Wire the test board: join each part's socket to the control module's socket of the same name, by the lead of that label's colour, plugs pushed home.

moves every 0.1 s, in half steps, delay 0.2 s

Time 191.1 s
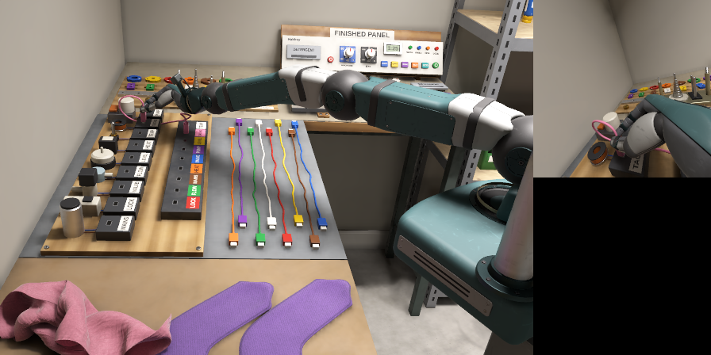C529 R430634570413548498493492599000t516538624i516554625m506543572e546589490

R500504500m500500497
R499506498i501497499m500500497
R499510498t499504499i500497499m500500497
R499516498
R500520500t499504499m500501498
R500524500t499504499i500496499
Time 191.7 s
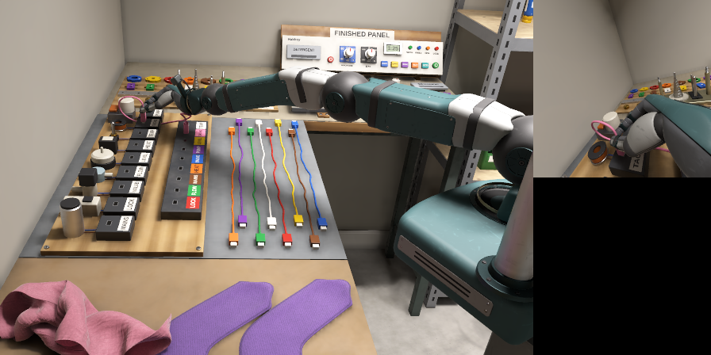C529 R430634570412548498493492599000t517538624i517554625m506544567e546590490

R500526500
R500528500
R500524500t497503499m500499501
R499526498t496502499i500497499
Ri500498499m500499502
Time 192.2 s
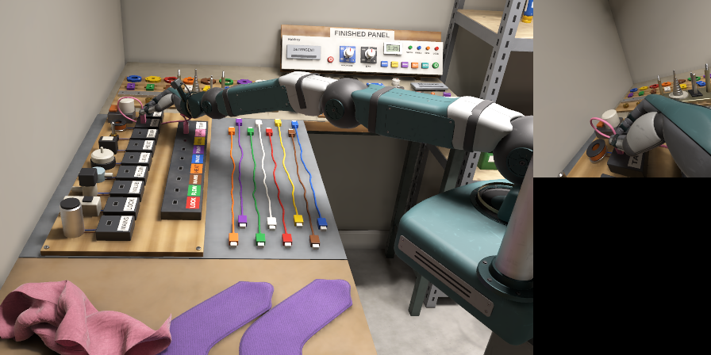C529 R430636570412547498493491599000t519538624i516555625m506545566e546593490

R498524501t496501500m500500503
R498520501t496502500i500497499
R499516498t497506498i501493498m500501500
R499508498t497508498i501492498m500500497
R499500498t497506498i501493498
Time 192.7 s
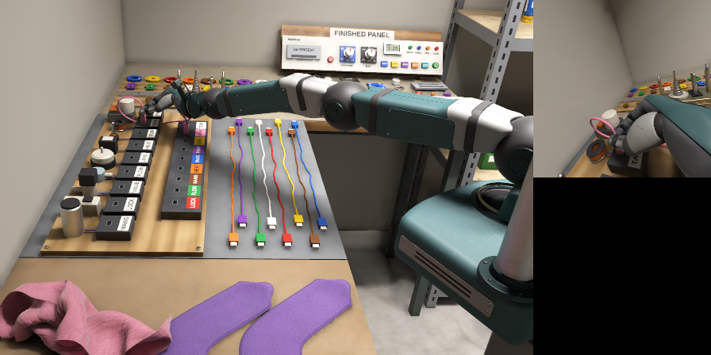C529 R429636570412547498493491599000t519538624i516555625m506544569e546594490

R500500500t497505498i501495498m500500497
R500500500t497504499i501495499m500500499
Rt497503499i500496499m500500501
Ri500497499m500500502
Rt498502500m500500502
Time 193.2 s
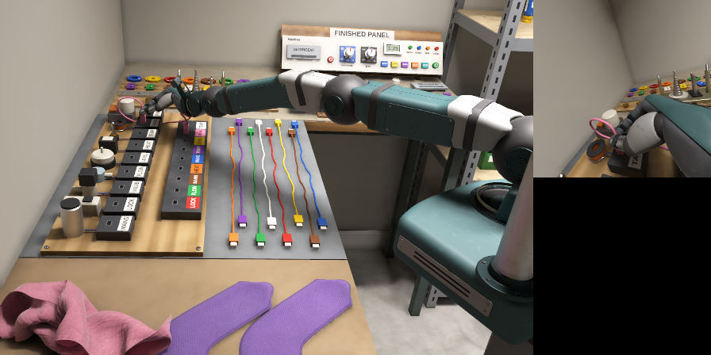C529 R430636570412548498493492599000t518538624i516555626m506544566e546591490

Rt498499500i500500499m500500502
Rt498494500i500506500m500500502
Rt498491500i499510500m500500502
Rt498491500m500500502
Rt498492500m500500502
Rt499497500m500500502
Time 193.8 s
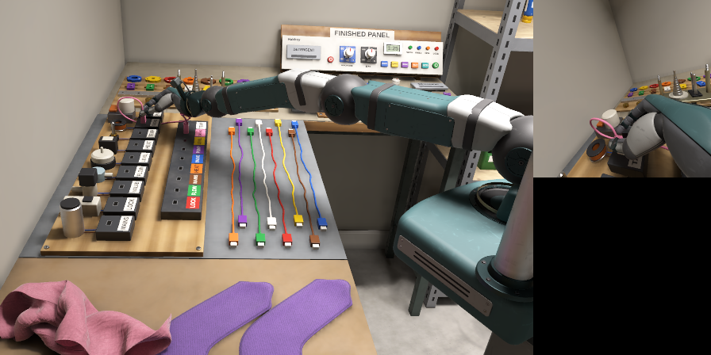C529 R430636570413548498493492599009t516530624i516564625m506544570e546591490

Rm500500502
Rt500501500m500500502
Rm500500502
R500498500
R500496500
R500496500
hold
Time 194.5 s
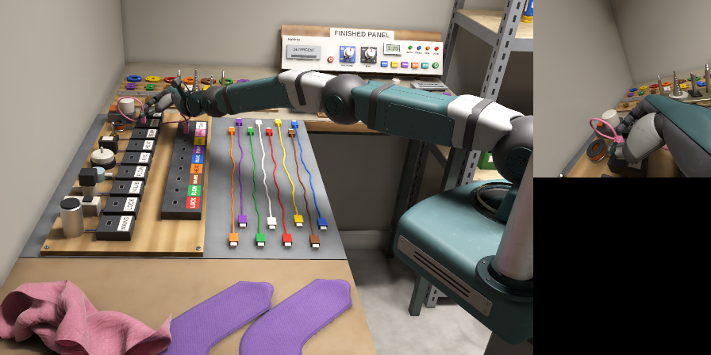C529 R430636570413548498493492599012t515528624i515566626m506544574e546591490

hold
R504494500t500499500i500502500
R513488500
R524478502500502500500i500501500
R537470501500502500500
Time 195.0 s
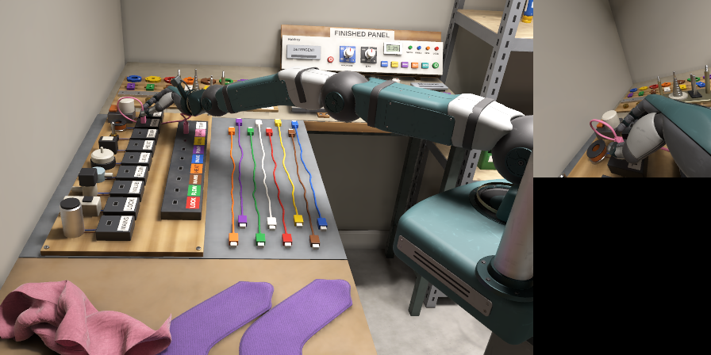C529 R430635570412548498493492599013t515527624i515567626m506544574e546589490

R559458499500504500500
R584446497500506500500
R606440493500508500500
R618440491499510498500
R624440491499512498500
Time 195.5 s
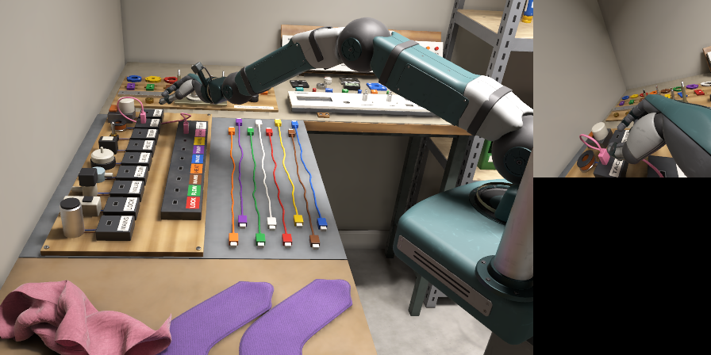C529 R449622569412548503499491600014t515527624i515567626m506544574e553556490

R621442487496512500500
R616446472483512495500
R601454450467512491500
R563474422448512485500
R525492399431514481500
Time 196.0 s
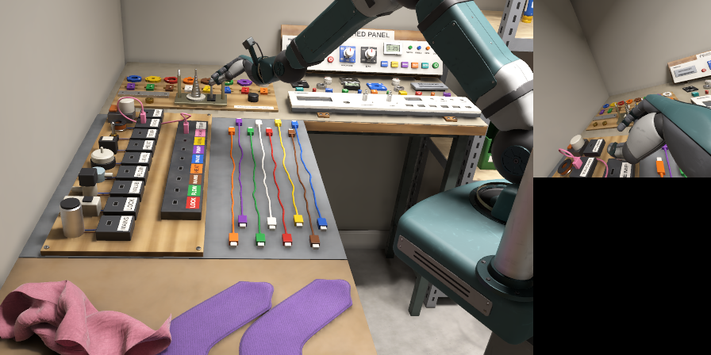C529 R480608563414551507510503599014t515527624i515567626m506544574e571528481

R506502389427516476500
R502504384427520469500
R501502382431522463500
R500502379435524458500
R499504377440526452500
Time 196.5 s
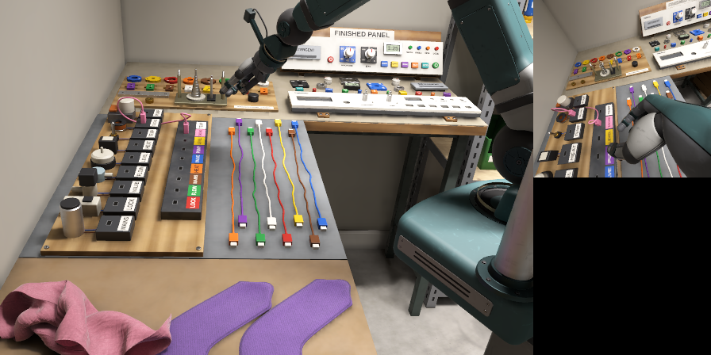C529 R485608536425564486529552580014t515527624i515567626m506544574e576518469

R499504375448528445500
R498504373454528438500
R496504374463526433500
R496504374471524427500
R498504379481520426500
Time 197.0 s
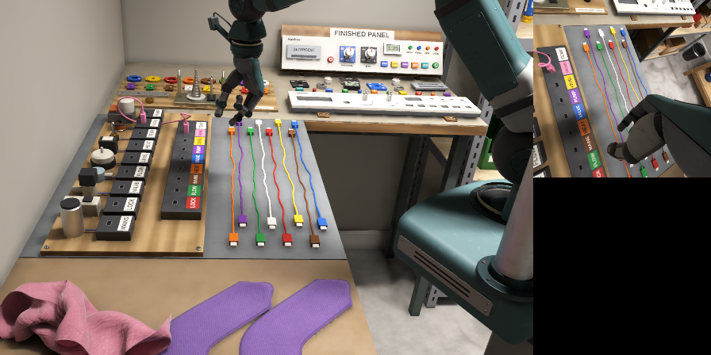C529 R487610503454582466573557538014t515527624i515567626m506544574e567521465

R498504396491514435500
R501504421498508448500
R502502459499504468500
hold
hold
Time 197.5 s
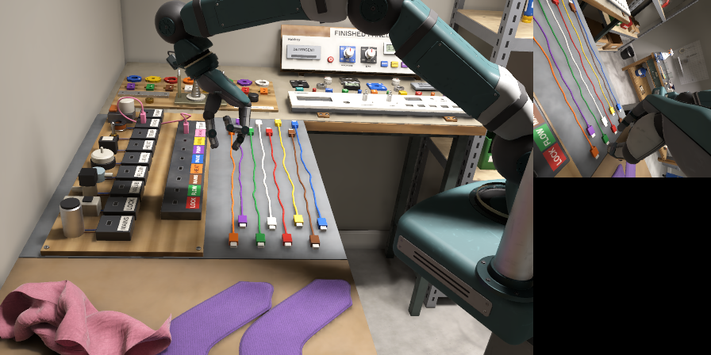C529 R488611475497592462597511520014t515527624i515567626m506544574e547539460

hold
R500500500
B500500493
B500500479
R501500504 B500500462
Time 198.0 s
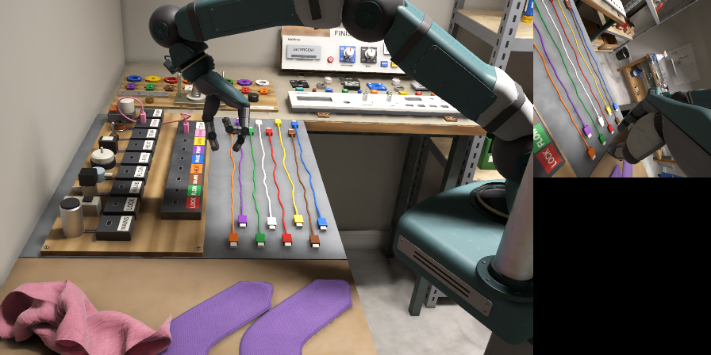C529 R488611475500592461598509520014t515527624i515567626m506544574e545542459

R502500506 B500500449
B500500440
B500500433
R501498502 B500500428
B500500427
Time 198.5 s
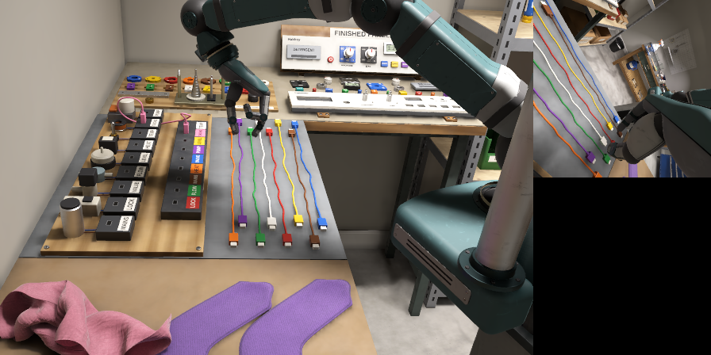C529 R501611500492592462600509501014t515527624i515567626m506544574e553542474

R503500501500500500500 B500500431
B500500437
B500500447
B500500458
R497500499 B500500473
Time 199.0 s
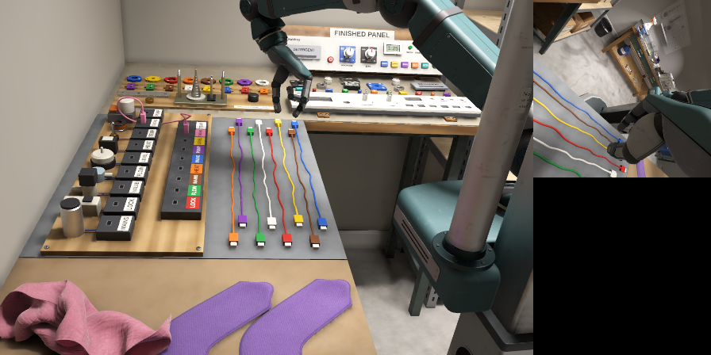C529 R523611528483592465597509476014t515527624i515567626m506544574e567542489

R497500497 B499500488
R496500495 B492500498
B477500501
B462500501
B455500500
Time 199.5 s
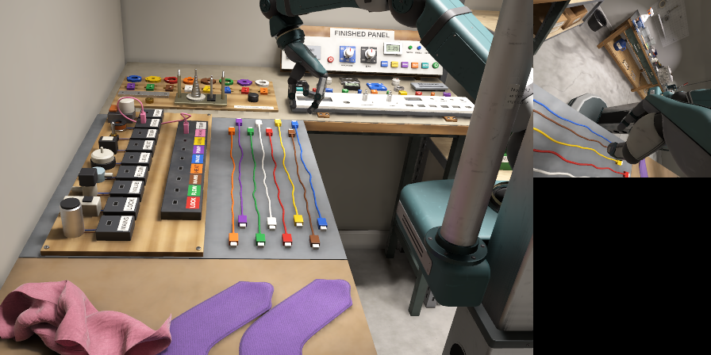C529 R528612529481592465595509471014t515527624i515567626m506544574e571542487

B459500500
B470500499
B486500500
B498500508
B502500523
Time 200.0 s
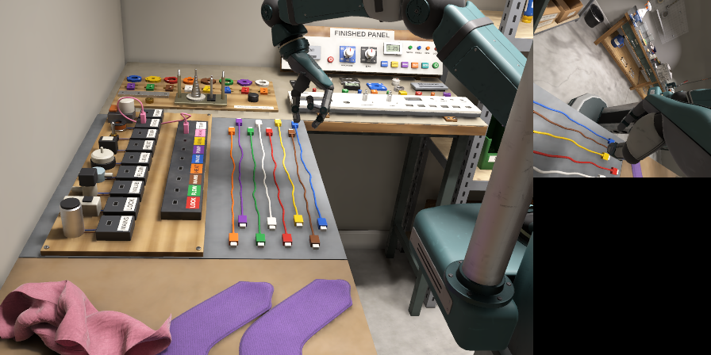C529 R530611510481592466595509471014t515527624i515567626m506544574e572542470

R498500501 B501500540
B500500553
B499500563
R499500498 B500500569
B500500571
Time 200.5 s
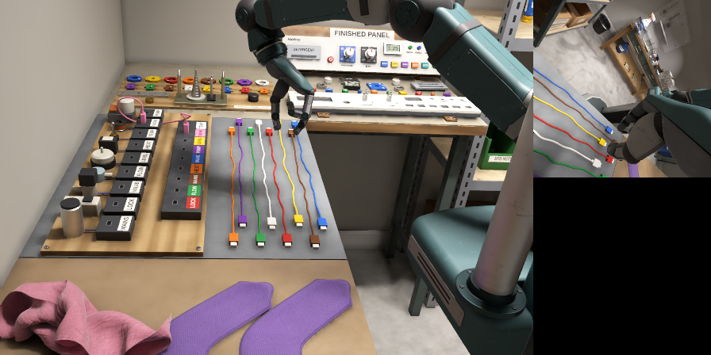C529 R516611498486592464598509484014t515527624i515567626m506544574e565542464

R499500498 B500500569
B500500562
B500500553
B500500540
B500500524
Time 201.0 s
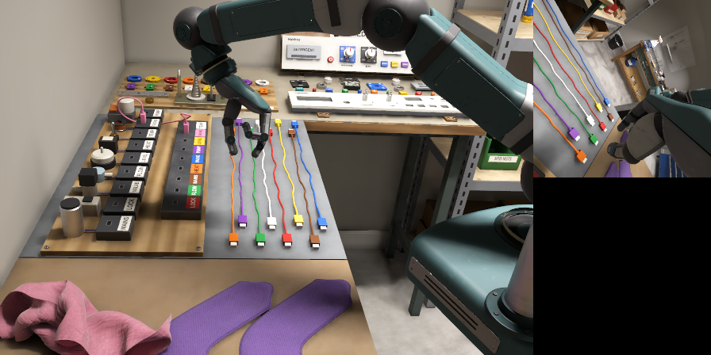C529 R496611468495592462599509509014t515527624i515567626m506544574e551542447

R501500504
R502500506
hold
hold
hold
